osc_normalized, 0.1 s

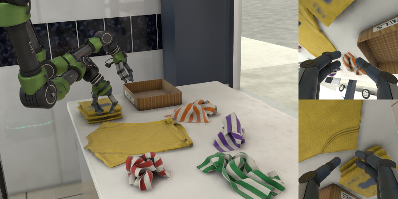R 411 143 79, 11 19 -98, -86 51 1, 30, tips 0 -24 145, 12 22 147, -12 23 147. L 571 306 171, 25 -49 -84, 65 73 -23, 30, tips 0 24 145, 12 -23 147, -12 -23 147. Base. Camera 135 -1486 644, 27 91 -30, 95 -30 -5

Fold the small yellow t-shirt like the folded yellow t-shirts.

[0.001, 0.000, -0.003, 0.000, 0.000, 0.000, 0.53, 0.000, 0.000, 0.000, 0.000, 0.000, 0.000, 0.000, 0.000, 0.000, 0.000, 0.000, 0.000, 0.000, 0.000, 0.000, 0.53, 0.000, 0.000, 0.000, 0.000, 0.000, 0.000, 0.000, 0.000, 0.000, 0.000, 0.000, 0.000]
